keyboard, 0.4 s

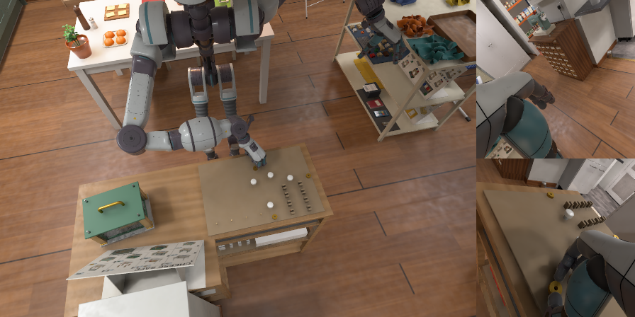R 37 1201 707, -8 99 8, 71 11 -70, 11, tips 24 32 133, 27 73 135, 8 54 93. L 573 801 979, 1 100 0, -96 1 27, 119, tips 22 14 152, 30 -130 154, 6 -130 154. Base. Camera 1210, -3 86 52, 100 4 0

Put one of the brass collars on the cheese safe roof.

R> x3 index -1 -1 0
